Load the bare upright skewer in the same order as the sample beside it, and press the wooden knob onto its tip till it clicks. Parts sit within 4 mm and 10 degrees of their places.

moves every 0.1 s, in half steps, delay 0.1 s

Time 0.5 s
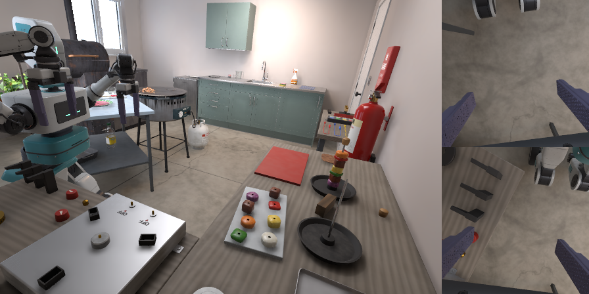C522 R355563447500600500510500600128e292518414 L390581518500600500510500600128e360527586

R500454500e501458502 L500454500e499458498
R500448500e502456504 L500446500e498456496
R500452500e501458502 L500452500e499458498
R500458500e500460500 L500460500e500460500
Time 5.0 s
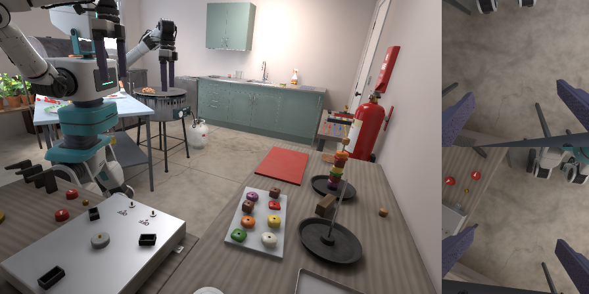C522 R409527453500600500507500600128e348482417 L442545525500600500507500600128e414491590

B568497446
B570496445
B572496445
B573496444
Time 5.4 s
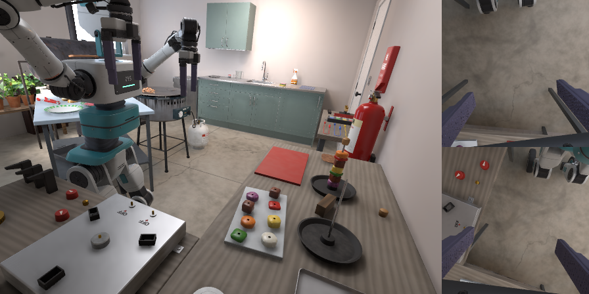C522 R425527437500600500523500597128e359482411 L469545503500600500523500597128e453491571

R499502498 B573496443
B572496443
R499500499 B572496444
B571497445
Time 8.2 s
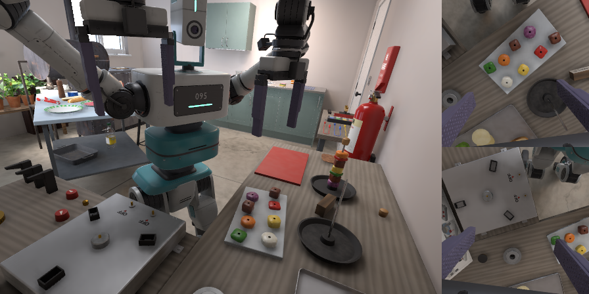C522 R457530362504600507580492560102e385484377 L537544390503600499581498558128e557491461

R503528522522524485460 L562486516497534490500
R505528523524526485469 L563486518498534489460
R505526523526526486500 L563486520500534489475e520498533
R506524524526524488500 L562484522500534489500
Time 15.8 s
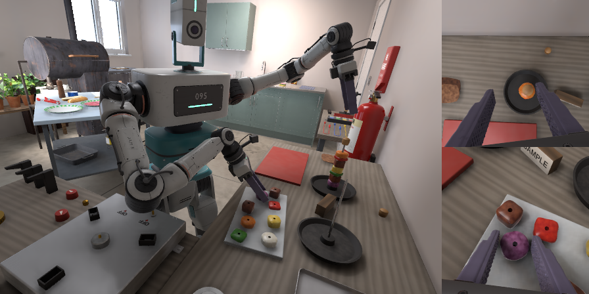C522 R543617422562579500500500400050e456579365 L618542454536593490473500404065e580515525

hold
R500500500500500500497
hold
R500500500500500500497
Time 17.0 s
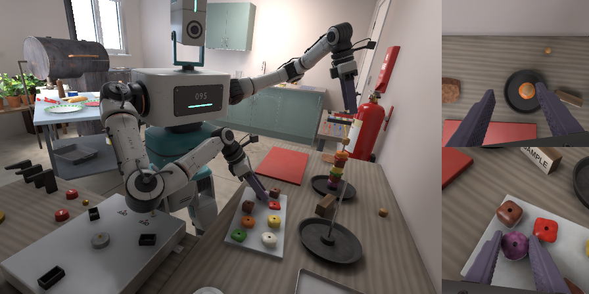C522 R543614422562579500500500400041e458576364 L618542454536593490473500404065e580515525

R507410487
R517406470500496500500
R525412454500494500500
R530418441500492500500
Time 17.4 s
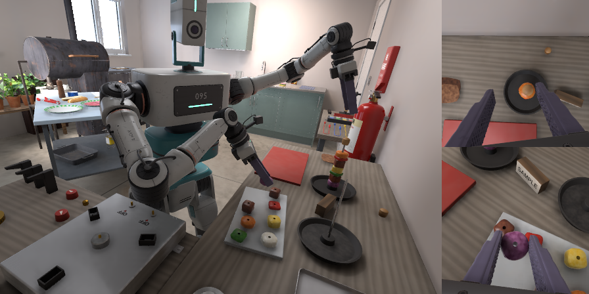C522 R546595418562579502503500400041e461565360 L618542454536593490473500404065e580515525

R534422436500492500500
R537424432500492500500
R537424432500490500500
R535424432500490500500
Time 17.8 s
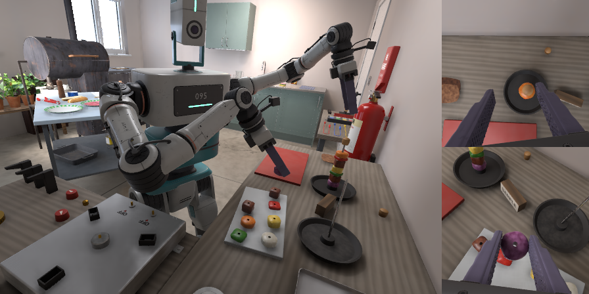C522 R553578404561579506509500400041e460555356 L618542454536593490473500404065e580515525

R535426432500492500500
R539436427498490499500
R543448422499488497500
R544468418501486498500
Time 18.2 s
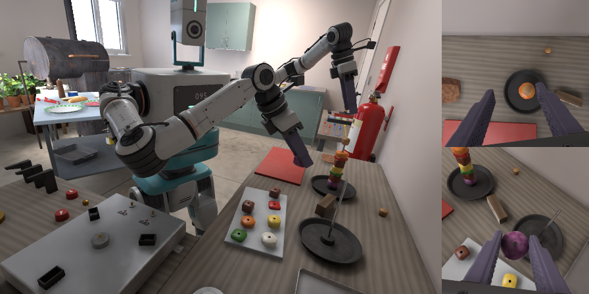C522 R562563388560579511518500402041e461546355 L618542454536593490473500404065e580515525

R541488421500486500500
R532500441498488499500
R520502462499492497500
R509502480
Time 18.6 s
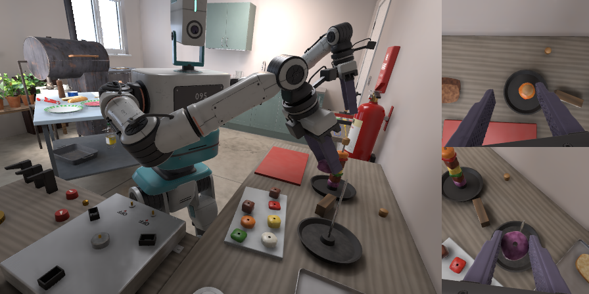C522 R570560373559579518528501404041e464543356 L618542454536593490473500404065e580515525

R503502491498500499500
hold
R501502498
R501500498
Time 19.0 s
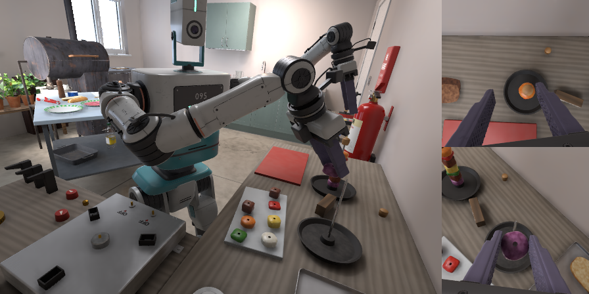C522 R570560372559579517528500404041e464542357 L618542454536593490473500404065e580515525

hold
hold
hold
R519504507
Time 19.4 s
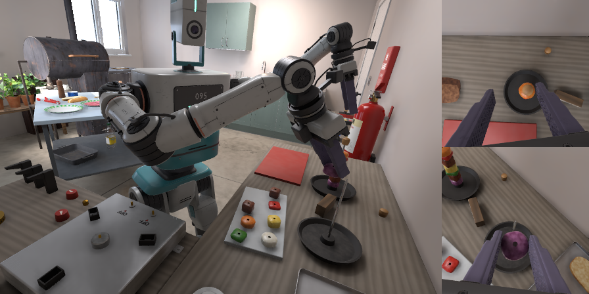C522 R570560371559579517528500404041e464542357 L618542454536593490473500404065e580515525

R538506513
R551506518
R553508517
R542516513
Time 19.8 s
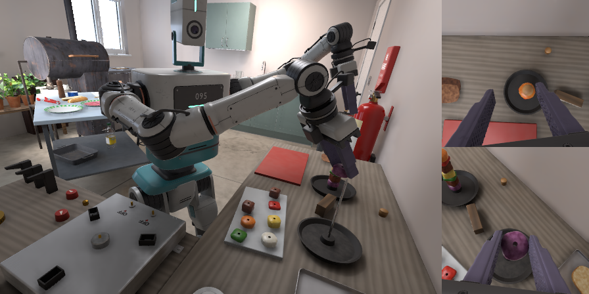C522 R580562375559579517528500404041e472540363 L618542454536593490473500404065e580515525

R525526507
R510532501
R502536501
R500550500
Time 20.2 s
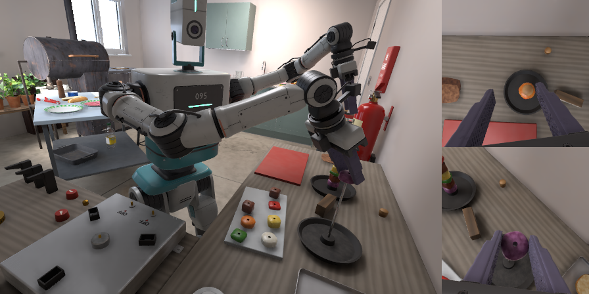C522 R583569376559579517528500404041e474543364 L618542454536593490473500404065e580515525

R500570500
R500590500
R500600500e489560502
R500604500e487562506
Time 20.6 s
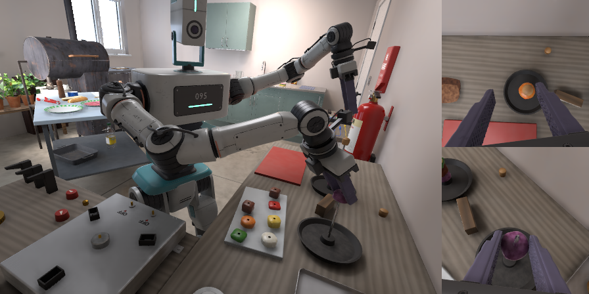C522 R584587376559579517528500404041e471554364 L618542454536593490473500404065e580515525

R500602500e488556509
R499596497
R498586499
R500564500
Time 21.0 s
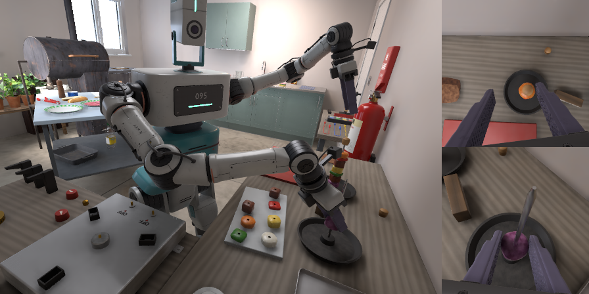C522 R583608376559579517528500404041e469564366 L618542454536593490473500404065e580515525

R500540500
R500518500
R500506500
hold
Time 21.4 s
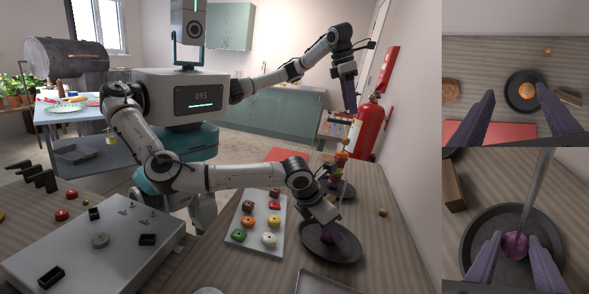C522 R584614376559579517528500404041e469567367 L618542454536593490473500404065e580515525

hold
R500500500500500500507
hold
hold
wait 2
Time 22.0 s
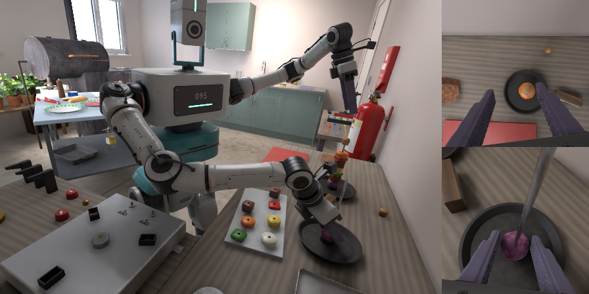C522 R584614376559579517528500404048e469567367 L618542454536593490473500404065e580515525

hold
R486484497
R470466496500498500500
R449452501500494500500
R430450511500488500500
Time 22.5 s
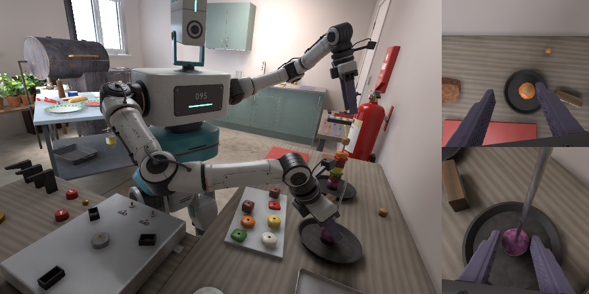C522 R579609375559579518529500404048e463566362 L618542454536593490473500404065e580515525

R415464531500480500500
R408482550502472501500
R406496560502466501500
R405502564501464503500
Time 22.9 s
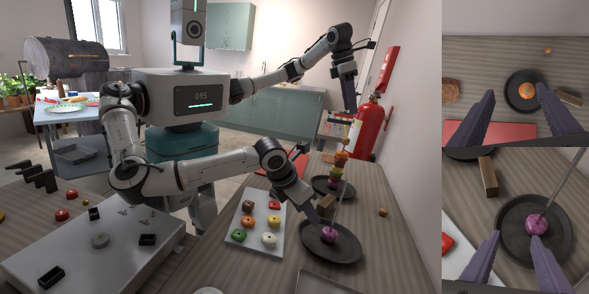C522 R560602383556579527544499410048e449568355 L618542454536593490473500404065e580515525

R404504566501466503500
R406502566502466501500
R409504563502466501500
R416504557501468503500
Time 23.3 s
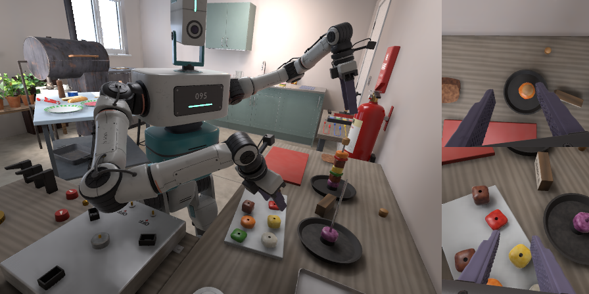C522 R540603397547579540565499424048e437571352 L618542454536593490473500404065e580515525

R435502545499476502500
R458500529500484500500
R479502516502490501500
hold
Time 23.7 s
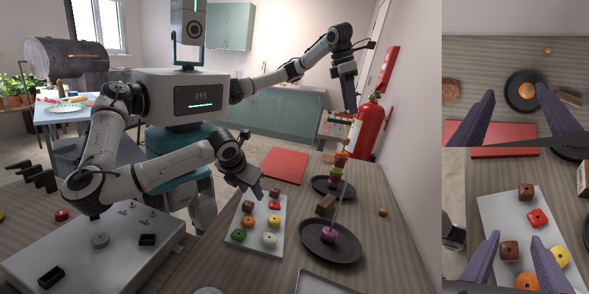C522 R528603405541579546576499435048e432572351 L618542454536593490473500404065e580515525

R500500500
hold
R500500500
R502510501500494500500
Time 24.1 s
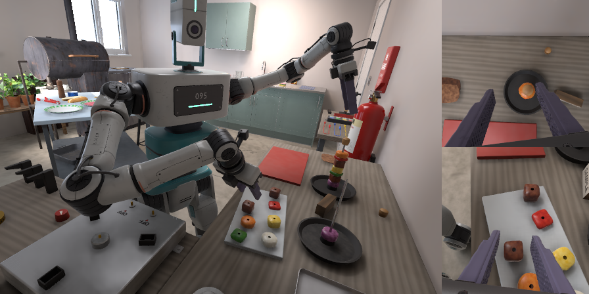C522 R527603405540579547576500436048e432572351 L618542454536593490473500404065e580515525

R502522501500490500500
R502538501500492500500
R500550500500494500500
R500548500
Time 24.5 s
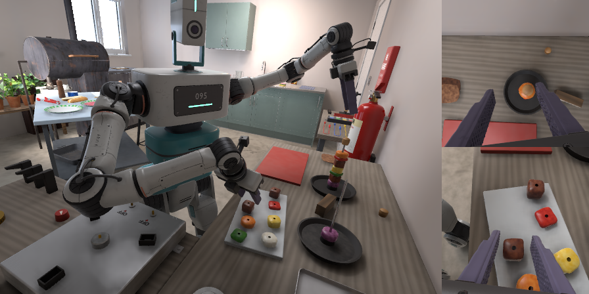C522 R528611405537579549580500440048e432575353 L618542454536593490473500404065e580515525

R500538500
R500522500
hold
hold
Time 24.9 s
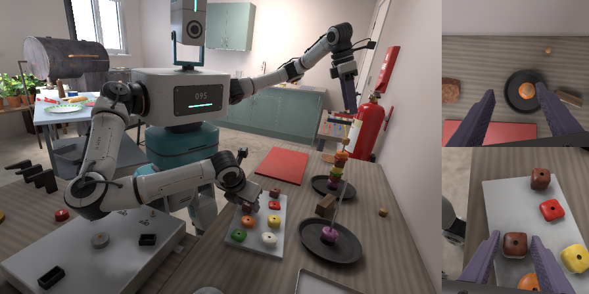C522 R528616405537579549581500441048e431577354 L618542454536593490473500404065e580515525

hold
R500500500500500500497
R500500500500500500496
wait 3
R500500500500500500497
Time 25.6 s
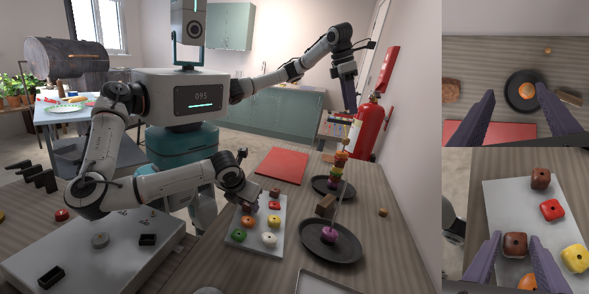C522 R528616405537579549581500441044e431577354 L618542454536593490473500404065e580515525

hold
R500500500500500500497
hold
R500500500500500500497
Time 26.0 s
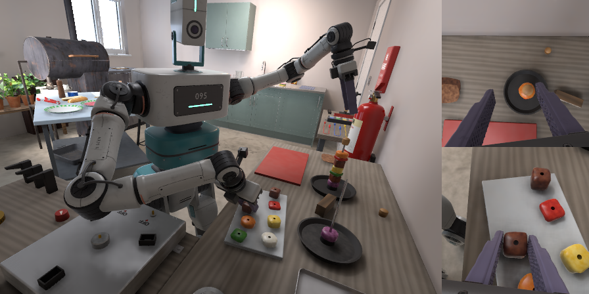C522 R528616405537579549581500441038e431577354 L618542454536593490473500404065e580515525

hold
R500500500500500500497
hold
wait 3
R500478500
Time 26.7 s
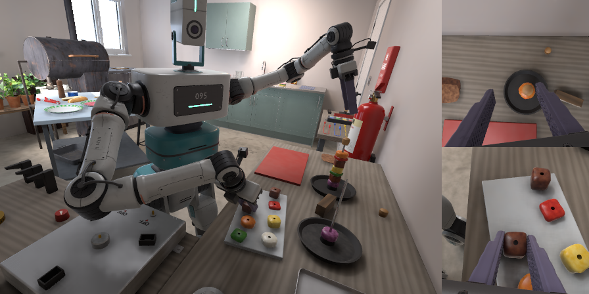C522 R528616405537579549580500441034e431577354 L618542454536593490473500404065e580515525

R501454498
R508428496500502500500
R518410492500506500500
R536404481500510500500
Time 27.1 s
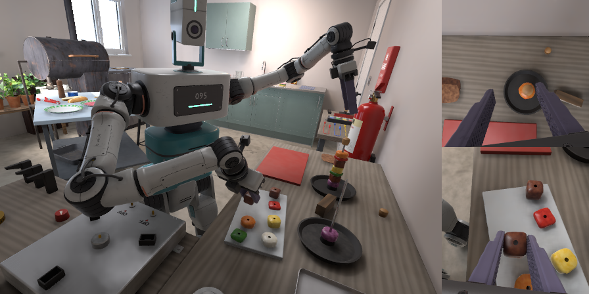C522 R530599404538579548579500438034e435570351 L618542454536593490473500404065e580515525

R554410473500514500500
R570420465500518500500
R575424463500522500500
R575426461500522500500
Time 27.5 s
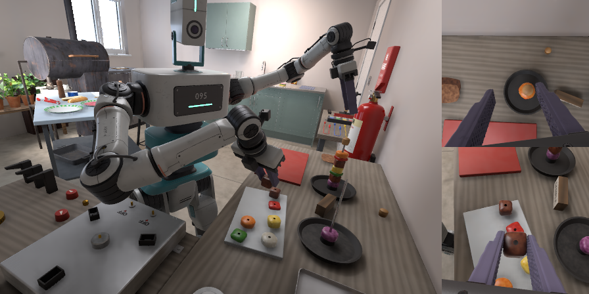C522 R543583397543579543571500429034e447560351 L618542454536593490473500404065e580515525

R576426459501522498500
R576428459501522498500
R579430458500524500500
R584440456498528499500
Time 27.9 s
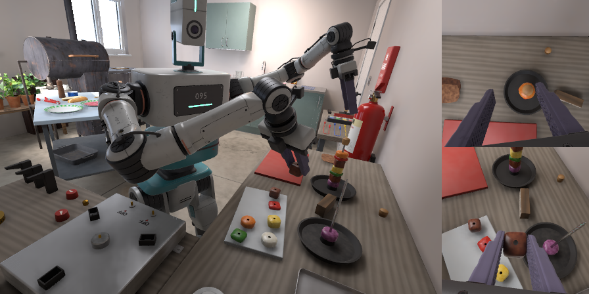C522 R563566387550579535556501417034e460547354 L618542454537593490473500404065e580515525

R589456453499534497500
R587478453499536497500
R578496456498534499500
R559504466498526499500
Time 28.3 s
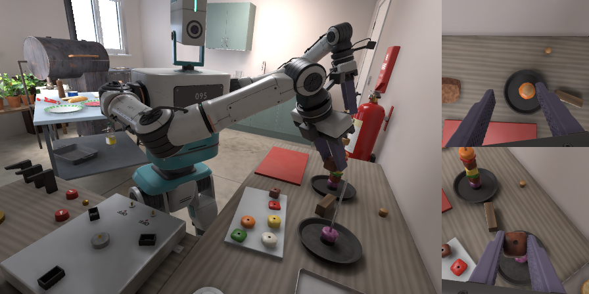C522 R580562378557579521534501406034e471538362 L618542454537593490473500404065e580515525

R538504477499518497500
R517504487499510497500
hold
R501500498
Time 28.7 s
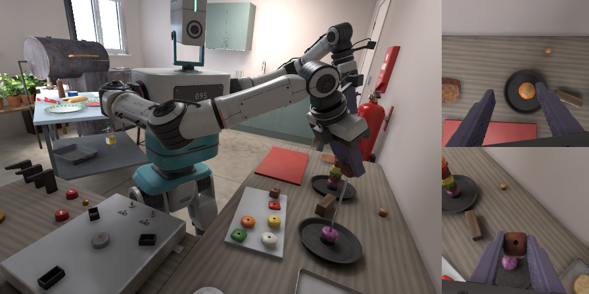C522 R583562376559579518528500404034e474537364 L618542454536593490473500404065e580515525

hold
R500502500
R500512500
R500522500
R500528500
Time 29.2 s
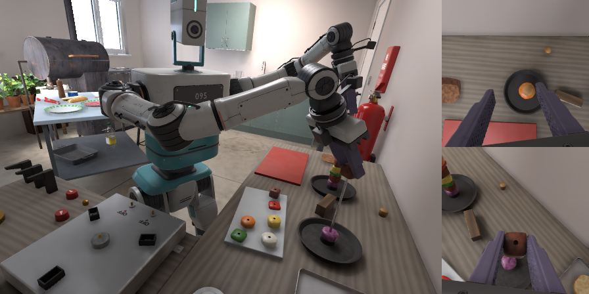C522 R583564376559579517528500404034e474538364 L618542454536593490473500404065e580515525

R500532500
R500546500
R500564500e492546497
R500582500
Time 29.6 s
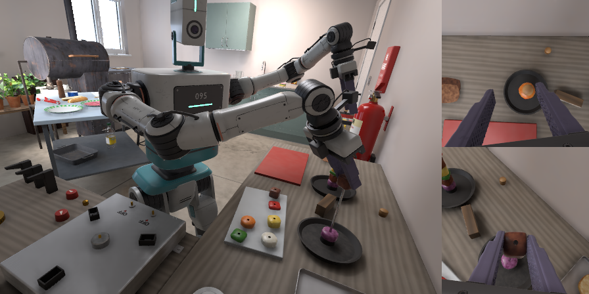C522 R583575376559579517528500404034e472545363 L618542454536593490473500404065e580515525

R500590500
R500594500
R500594500
R500586500
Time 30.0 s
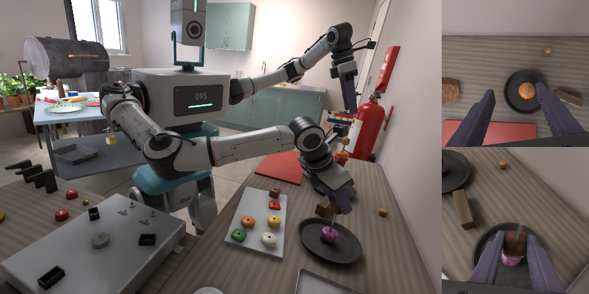C522 R584595376559579518528500404034e470556363 L618542454536593490473500404065e580515525

R500574500
R500554500
R500534500
R500516500
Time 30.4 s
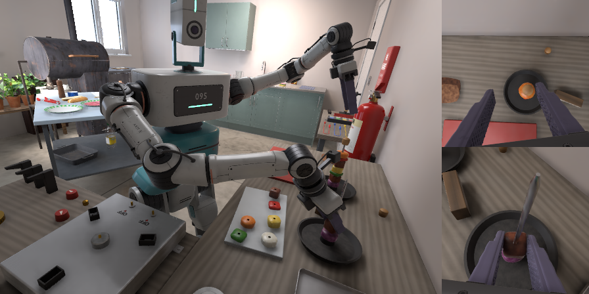C522 R584608376559579518528500404034e469562365 L618542454536593490473500404065e580515525

hold
hold
R500500500500500500515
hold
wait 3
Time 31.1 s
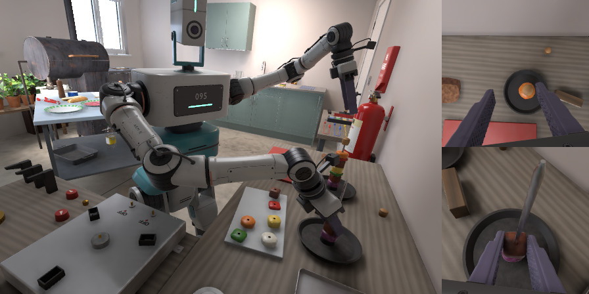C522 R584608376559579518528500404049e469562365 L618542454536593490473500404065e580515525

hold
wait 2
R486484497
R469466493
R445454489500494500500
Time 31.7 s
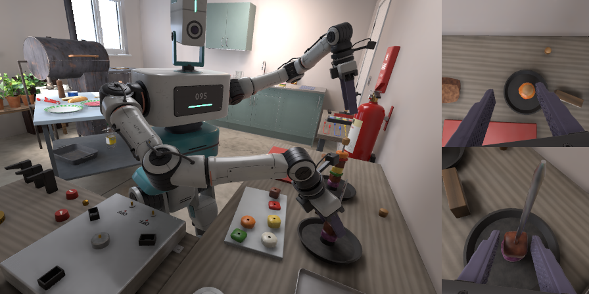C522 R582606375559579517528500404049e466562362 L618542454536593490473500404065e580515525

R423454489500488500500
R403472493500480500500
R392494500502472501500
R388508505502466501500
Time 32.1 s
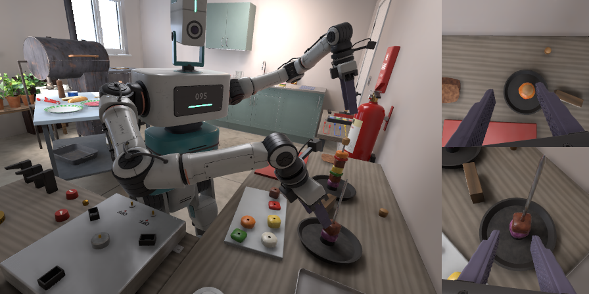C522 R564598373557579523538499408049e449562352 L618542454536593490473500404065e580515525

R385514506501464503500
R385516506501464503500
R387518506502464501500
R390518505502466501500
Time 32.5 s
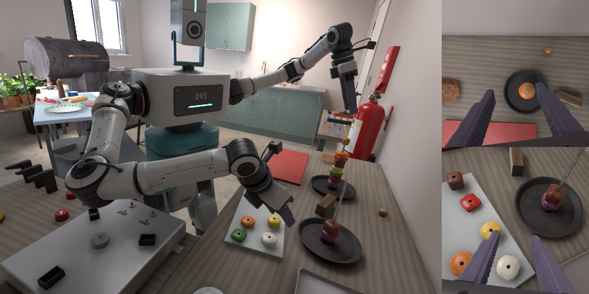C522 R539601374549579537560500420049e430565348 L618542454536593490473500404065e580515525

R398516506499470502500
R422510504499476502500
R448508503502482501500
R474506501
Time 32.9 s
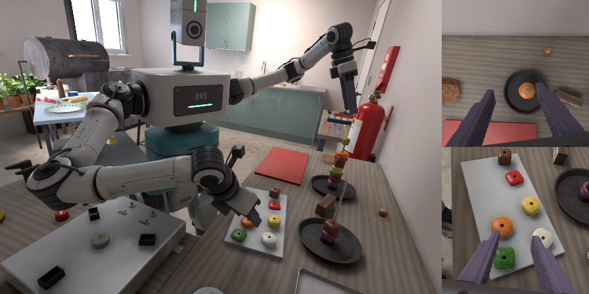C522 R520603375541579545575499434049e418566348 L618542454536593490473500404065e580515525

R491502501
hold
hold
R502516501
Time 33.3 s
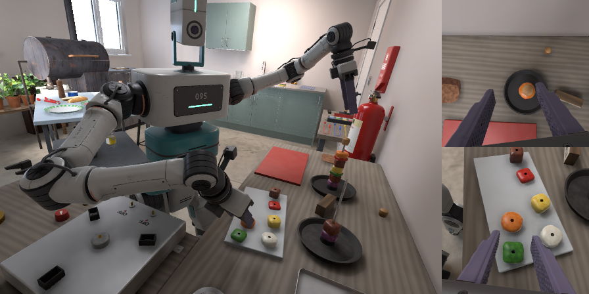C522 R518604375540579547576500435049e417566348 L618542454536593490473500404065e580515525

R503532499
R503544499
R503550499
R500544500
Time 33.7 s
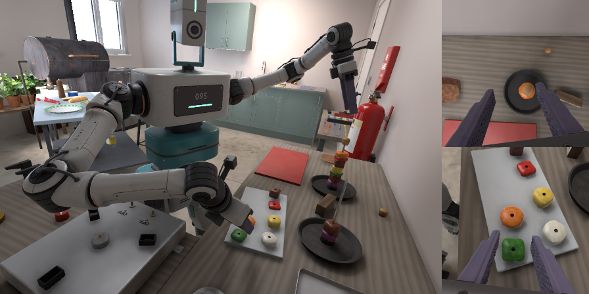C522 R518613375540579547576500436049e417569349 L618542454536593490473500404065e580515525

R500532500
R500516500
hold
hold
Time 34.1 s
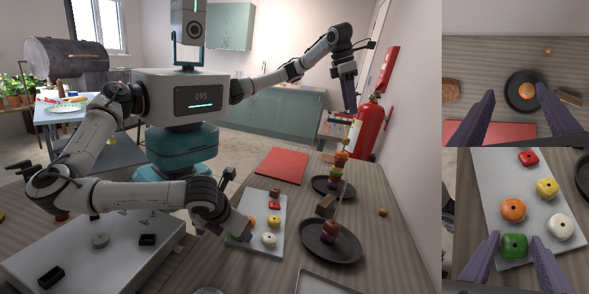C522 R518617375540579547576500435049e417571350 L618542454536593490473500404065e580515525

hold
hold
R500500500499500502497
R500500500499500502496
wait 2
